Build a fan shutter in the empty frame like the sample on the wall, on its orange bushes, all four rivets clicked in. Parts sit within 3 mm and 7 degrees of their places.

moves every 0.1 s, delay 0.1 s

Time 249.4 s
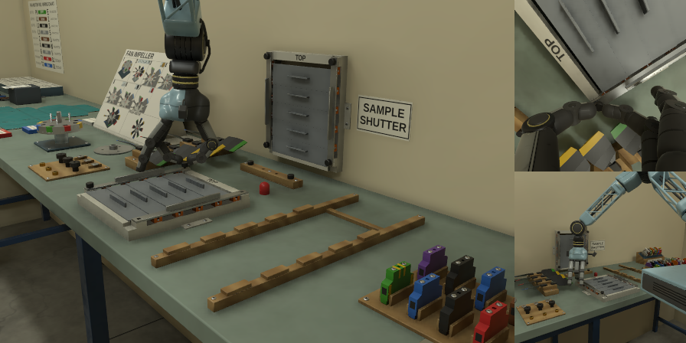C516 R455583537494600500400494497007t500482658i530595676m500513660r470598675e454437451

R500507500t500518489i500506497m500472480r500502498
R500509500t500522486i500503498m500467474r500500499
R500511500i500499500m500466473r500498501
R500512499t500522485i500497502m500466474r500497502
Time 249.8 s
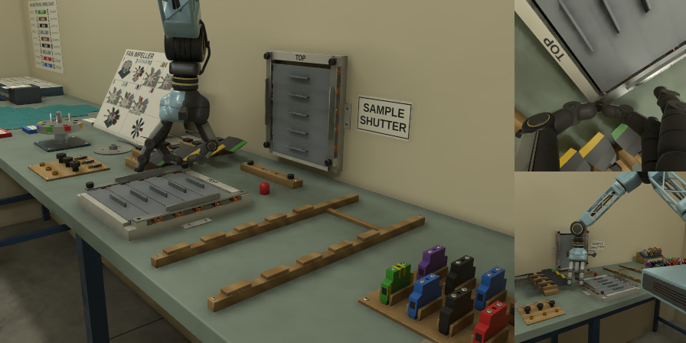C516 R455584537494600500400494497007t500482658i530599674m500513660r470599674e454437452

R500513499i500497502r500497502
hold
hold
R500509500t500521487i500498500m500467477r500498500
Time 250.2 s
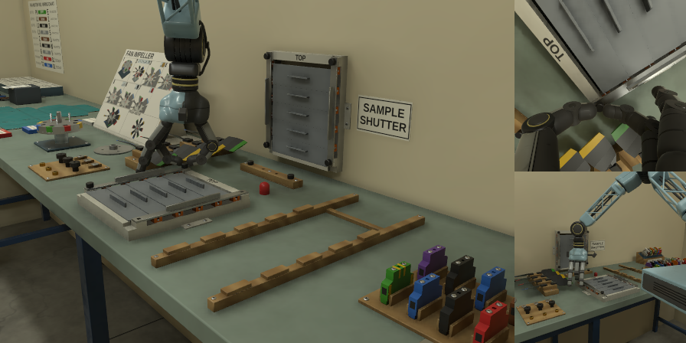C516 R455584537494600501400494497008t500482657i530596676m500514659r470596676e454437452

R500505500t500518490i500497501m500471482r500497501
R500502500t500515492i500497501m500476486r500497501
R500500500t500511494m500481490
R500498500t500510495i500500501m500483491r500500501
R500497500t500509496i500501500m500485492r500501500
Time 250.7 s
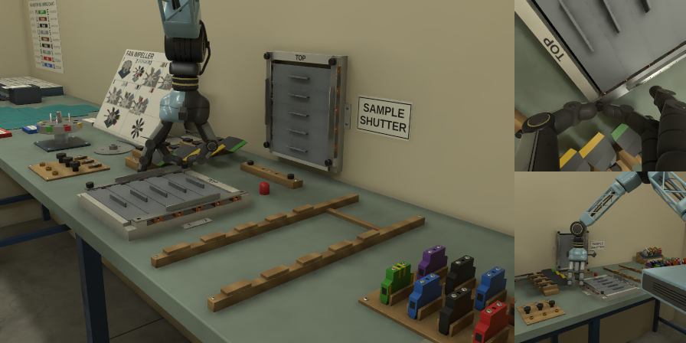C516 R455584537494600500400494497007t500482658i530593677m500513661r470593677e454437452

R500497500t500508495m500486492
R500497500t500508495i500501499m500487492
Rt500507495m500488492r500501499
Rt500507496m500489493
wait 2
R500498500t500503498m500494497
R500499500t500500499m500499500
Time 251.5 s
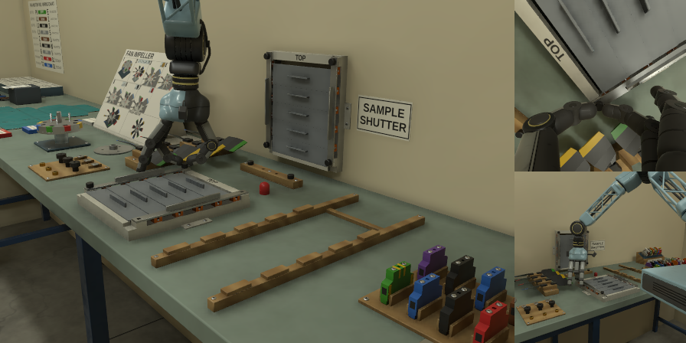C516 R455583537494600500400494497007t500482659i530594676m500513662r470594676e454437451

R500500500t500499500m500501500
hold
Rt500498500m500502500
Rt500496500i500513494m500505499r500512494
Rt500494500i500520489m500507499r500517491
R500499499t500492499i500523486m500509499r500517490
R500494499t500495499r500516489
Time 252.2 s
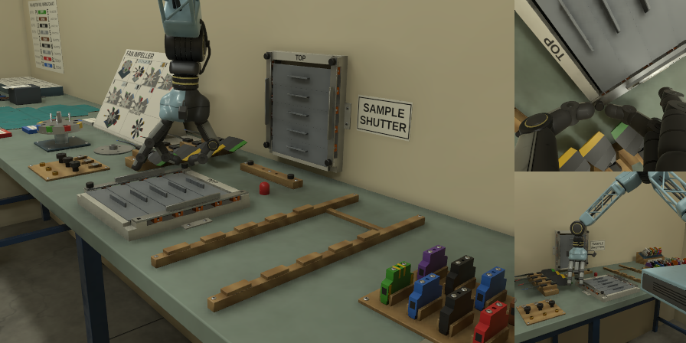C516 R455583537494600500400494497017t500478659i530609669m500519661r470607670e454437452

R501487500i500511491r500514490
R507479503500501500500m500501500r500510492
R515474507501502501500i500505496r500506495
R529478515503503502500
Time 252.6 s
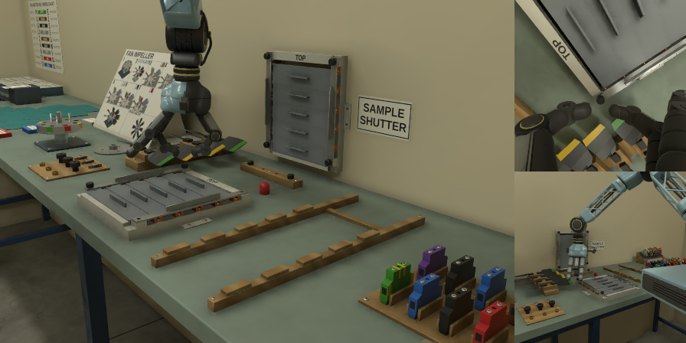C516 R457577538494600500400494498026t500474657i530620661m500524660r470622659e453435450

R541486521504504502500r500505496
R550495526505505503500
R554500528506506503500r500502498
R554504527506506502500
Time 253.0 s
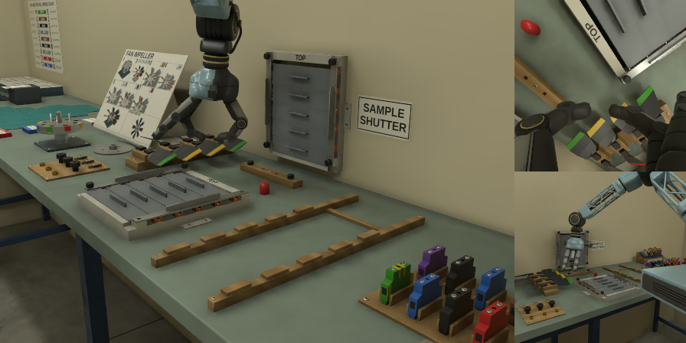C516 R474572547490599506401490503026t500474658i530625657m500524660r470625657e458439447

R549508525506505502500
R537517520505503501500
R526524513504502500500
R513525507
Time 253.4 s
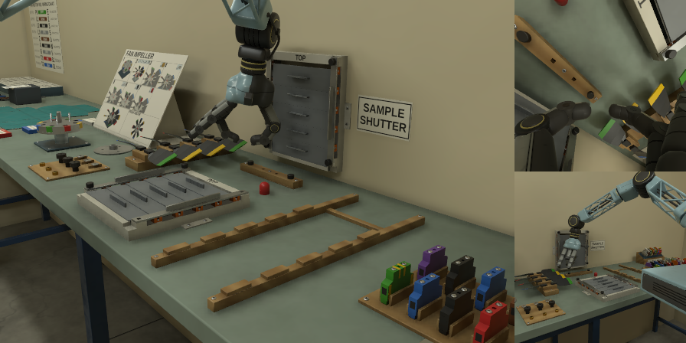C516 R493578557488598514401486509026t500474658i530625657m500524660r470624657e469456450

R504521503501501499500
R500512500
R499505500
hold
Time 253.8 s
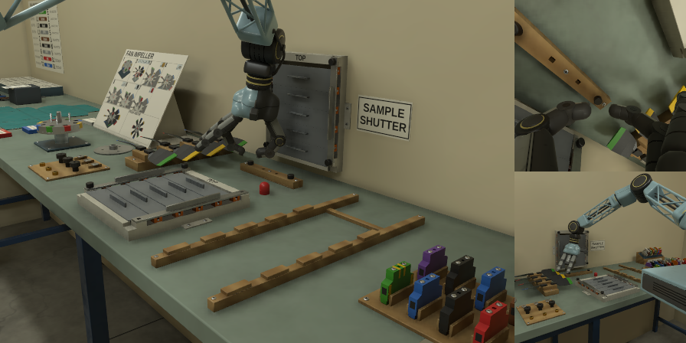C516 R494583558488598515401487509026t500474658i530625657m500524660r470624657e470459452

hold
hold
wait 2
R500505500
R499509499t500502500m500498499
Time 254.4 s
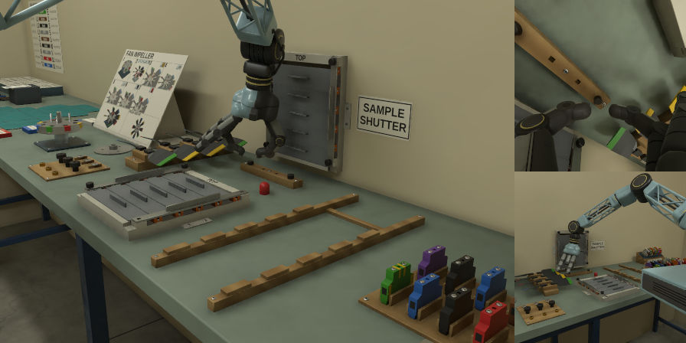C516 R494584558489598515401487509026t500474658i530625657m500524660r470624657e470459452

R499511499t500505500m500495499
R500509500m500495500
R500505500t500504500m500495500
Rt500503500m500495500
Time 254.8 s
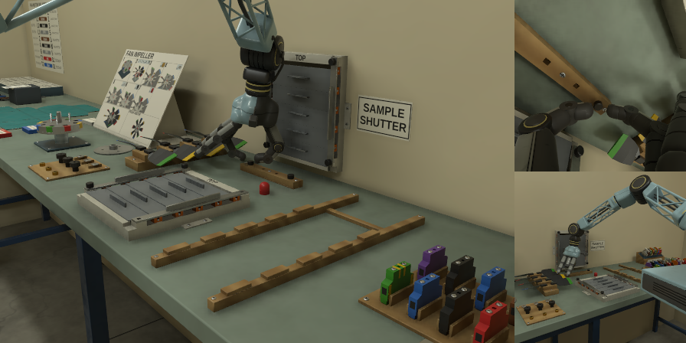C516 R494588558488598515401487509018t500478658i530625657m500519660r470624657e471461453

R500500499t500503500m500495500
Rt500503500m500495500
Rt500504500m500495500
Rt500504500m500495500
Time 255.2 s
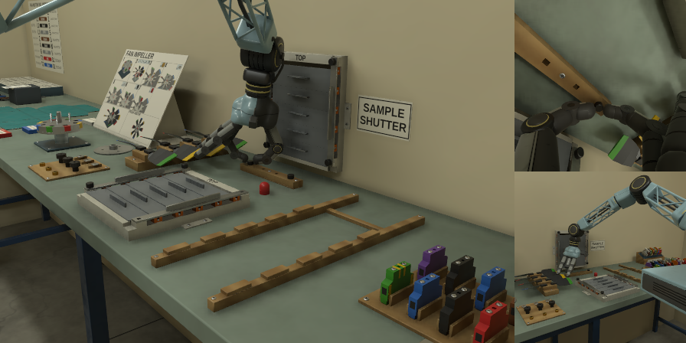C516 R494588558489598515401487509009t500481658i530625657m500514660r470624657e471461453

Rt500499500m500499500
Rt500501499i500498501m500497498r500499501
Rt500502498i500495505m500494496r500494505
Ri500493506m500495497r500493506
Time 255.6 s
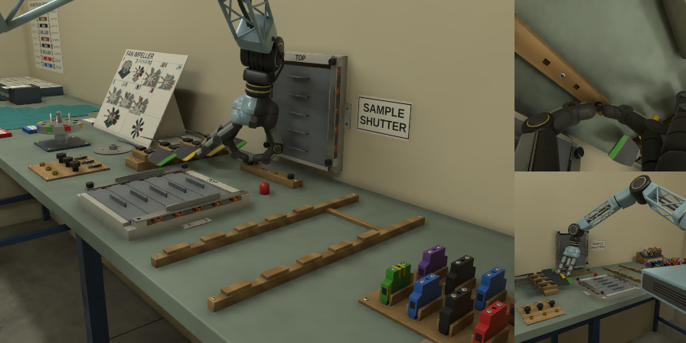C516 R494588558489598515401487509008t500481658i530622659m500513660r470623658e471461453

Rt500504498i500492506m500494497r500492506
Rt500505498i500492506m500493496r500492506
R500499500i500492506m500492496r500492506
R500493500i500492505m500491495r500492505
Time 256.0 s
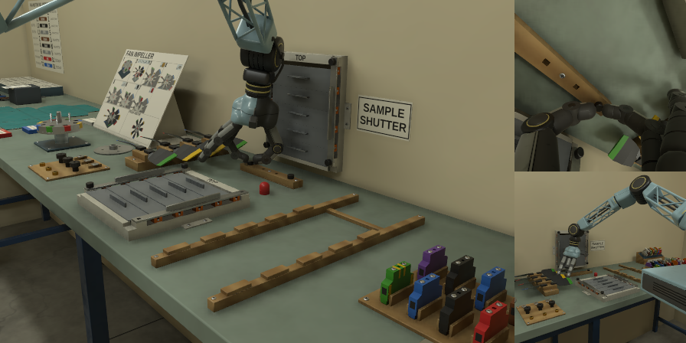C516 R494588558489598515401487509008t500481658i530614665m500513660r470614665e471461453

R500485500500499501500t500506497i500492505r500492505
R500472497i500492505m500491495r500492505e498488489
R499462492500497500500i500492505r500492505e497481483
R499462479500492500500i500492504r500492504e497477474
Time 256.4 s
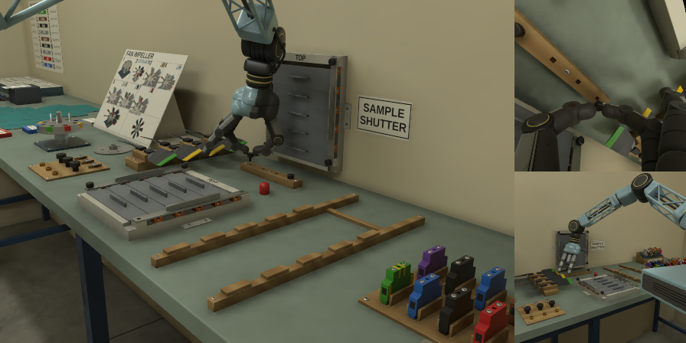C516 R494580557488598515401486508007t500481658i530605672m500512660r470605671e470458451

R498470464500487500500e500477466
R499482450500483501500i500496502r500496502
R498489442500480501500i500496502r500496502
R497496437500478501500
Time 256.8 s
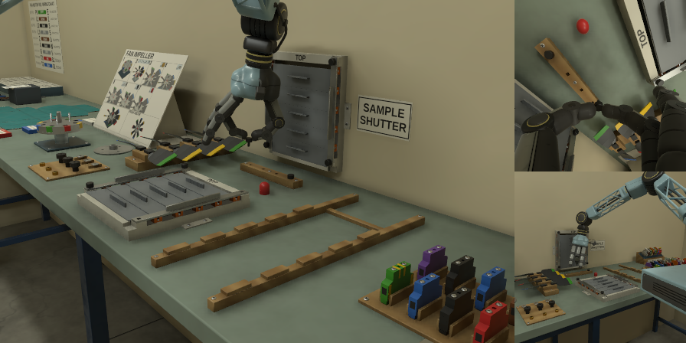C516 R493569542486598513401487489007t500481658i530597675m500512660r470598675e470449438

R497499436500477500500
R497502436499478500500
R497503437499478501500
R497505441499479501500
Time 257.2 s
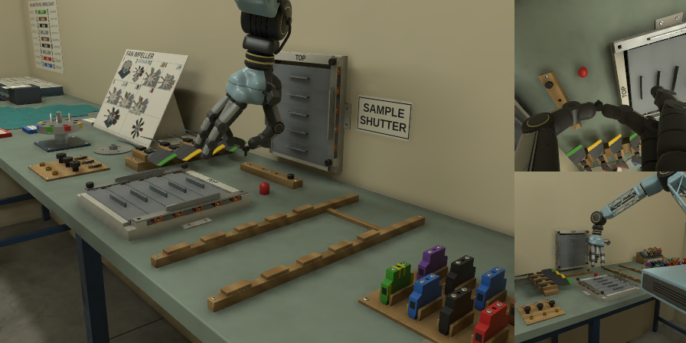C516 R492569516483598508409488459007t500481658i530595677m500512660r470595676e471443418

R497506446500481501500
R497511458500485501500
R499516470499490501500
R500519484499494501500
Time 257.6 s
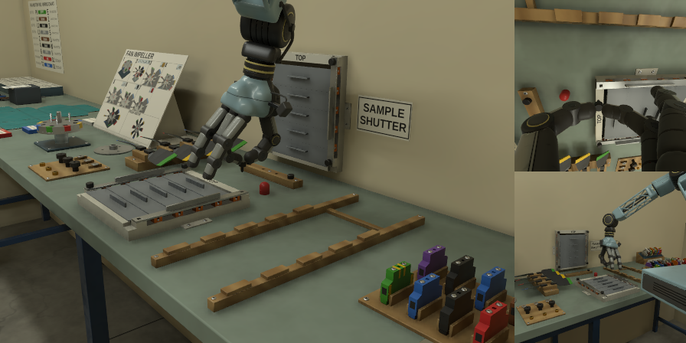C516 R490572496481598504422488438007t500481658i530595677m500512660r470595676e471442402

R500518494
R499513499
hold
R500501500
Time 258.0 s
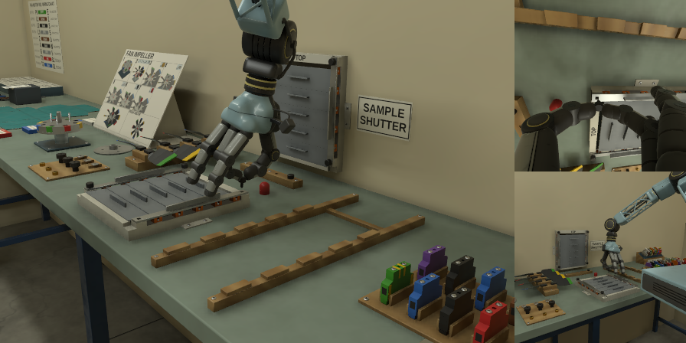C516 R491578493480598503424487436007t500481658i530595677m500512660r470595676e474445401

hold
hold
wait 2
R500501500
R500503501
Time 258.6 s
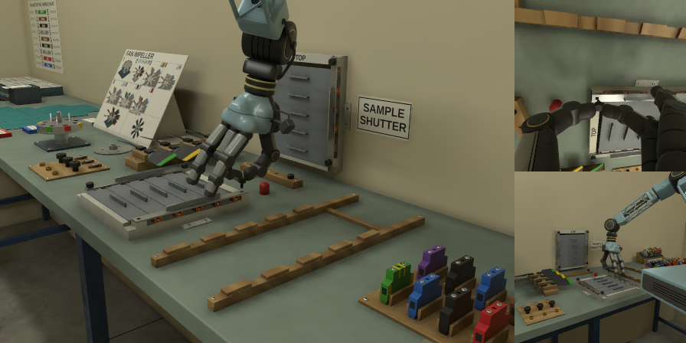C516 R491578493480598503424487436007t500481658i530595677m500512660r470595676e474445401

R500505501
R500505501
R500504500
R500503500
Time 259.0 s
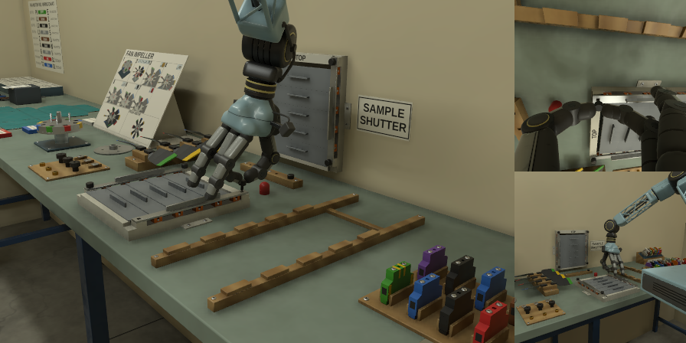C516 R491580494480598503424487436007t500481658i530595677m500512660r470595676e475446401

R500504500
R500505500
R500505499
hold
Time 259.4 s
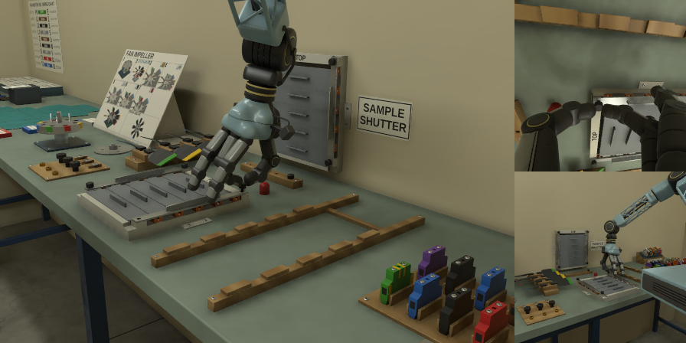C516 R491582494480598503424487436007t500481658i530595677m500512660r470595676e475447402

R500501500
hold
hold
R500502500t500508495i500502499m500488493r500502499
R500505500t500515491i500506497m500478486r500505497
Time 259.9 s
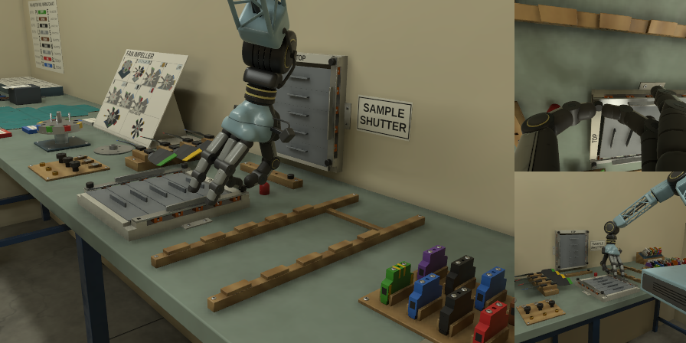C516 R491583494480598503424487436007t500481658i530595677m500512660r470595676e475447402

R500507500t500521486i500505497m500468475
R500509500i500501499m500466473r500501499
R500511500t500521486i500498501r500498501
R500512500i500497502m500465474r500497502
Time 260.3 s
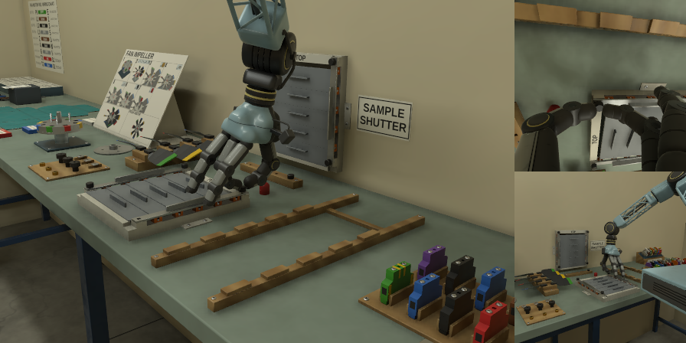C516 R491583494480598503424487436008t500482657i530599674m500514660r470599674e476448402

R500513500i500497501r500497502
R500513499
hold
hold
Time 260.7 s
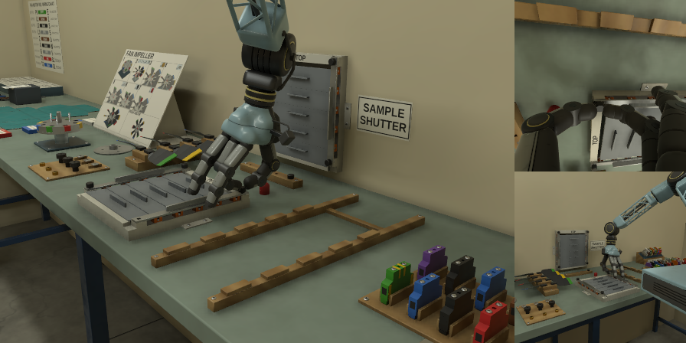C516 R491584494481598503424487436008t500483656i530595676m500515660r470595676e476448402

R500508499t500519489i500499501m500466476r500499500
R500504499t500516491i500498501m500470481r500498501
R500502500t500513493i500497502m500475485r500497501
R500499500t500510495i500498501m500480489
R500497500t500509496m500483491r500499500
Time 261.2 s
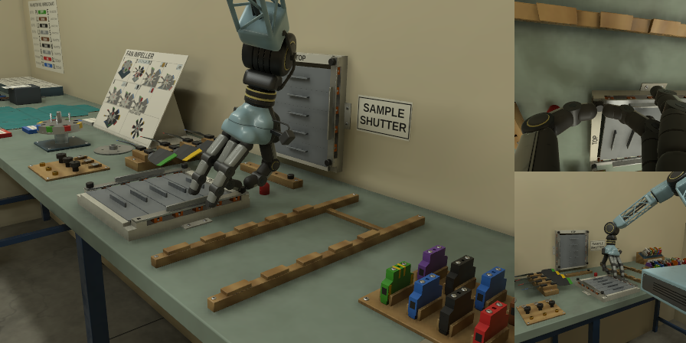C516 R491584494480598503424487436008t500483657i530593677m500514660r470594677e476448402

R500496500t500508496i500501500m500485491r500501499
Rt500507496m500486492r500502499
Rt500507496i500501499m500487492
Rm500488492
Ri500501499
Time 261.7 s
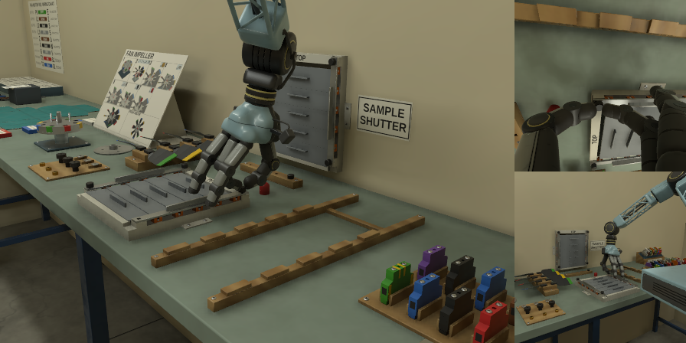C516 R491583494480598503424487436007t500482658i530593677m500513662r470594676e475448402

Rt500506496m500489493
hold
Rt500505497m500492495
R500498500t500502499m500497498
R500499500t500499500m500501500
R500500500
Rt500498500m500501500
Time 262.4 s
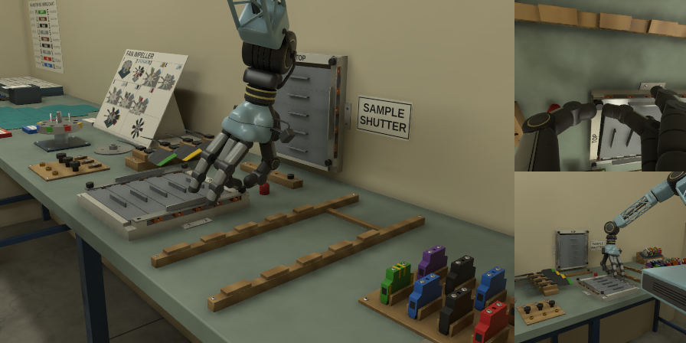C516 R491583494480598503424487436008t500482658i530594676m500514662r470594676e475447402

Rt500498500m500502500
Rt500495500i500514493m500506499r500514493
Rt500493500i500517491m500508499r500517491
R500499500t500493500i500520488m500508499r500520488
R500493500t500496500i500518488m500505499r500518488
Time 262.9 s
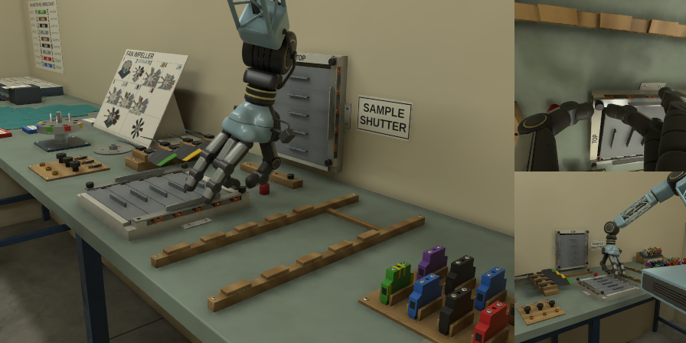C516 R491583494480598503424487436020t500477658i530607670m500520661r470607670e475448402

R501485501500501499500r500513491
R504477505499507498500i500508494r500508493e491487500
R508474512498515497500i500503497
R516480522497526496500
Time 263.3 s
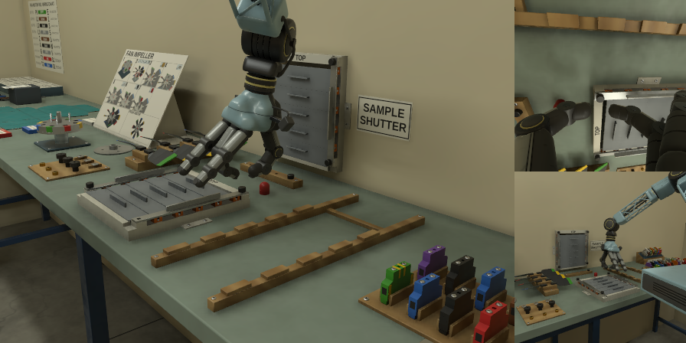C516 R492576495482598503420488441026t500474658i530623659m500523660r470622659e473444402

R522489530495535495500r500502498
R527496537494540494500
R531498542494538494500
R535500547495528496500
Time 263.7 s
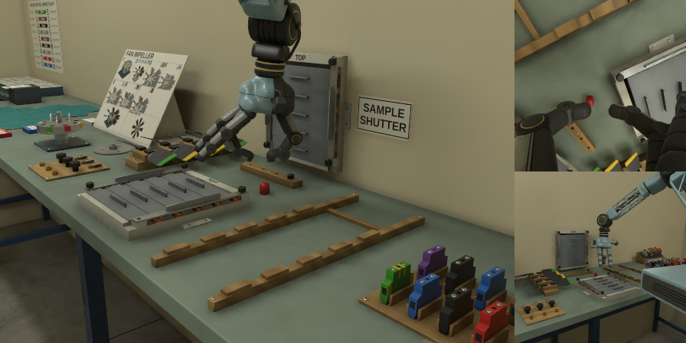C516 R501572508491600503401491487026t500474658i530624657m500523660r470624657e469439415

R537504549497518497500
R533515542498509498500
R525523532
R514527517
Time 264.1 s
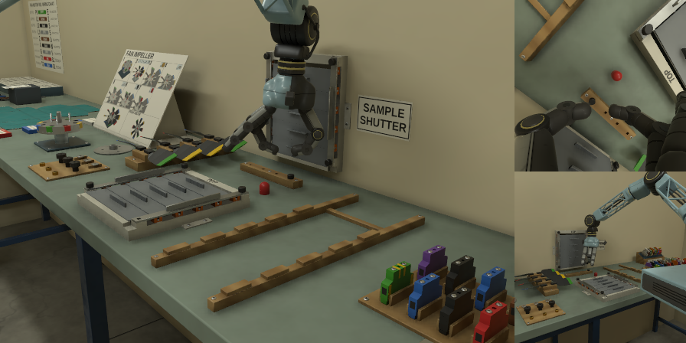C516 R515575526493600500401493511026t500474658i530624657m500523660r470624657e471449434

R506524507501500499500
R501515500
R500507499
hold
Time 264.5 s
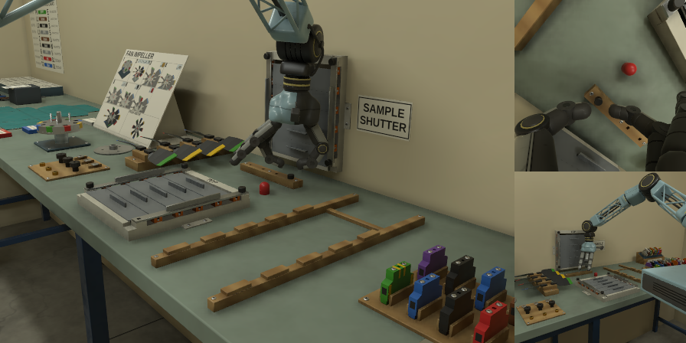C516 R517583529494600501401494511026t500474658i530624657m500523660r470624657e474457440

R500500500
hold
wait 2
R500505499
R500509500t500502500m500498500
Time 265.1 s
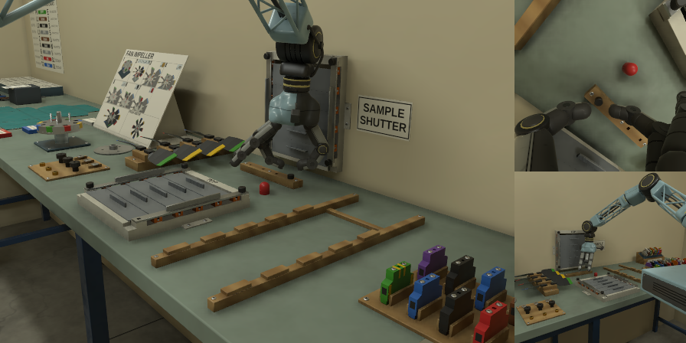C516 R517584529494600501401494511026t500474658i530624657m500523660r470624657e474457440

R500512500t500505500m500495500
R500510500t500505500
Rt500504500m500495500
Rt500503500m500495500
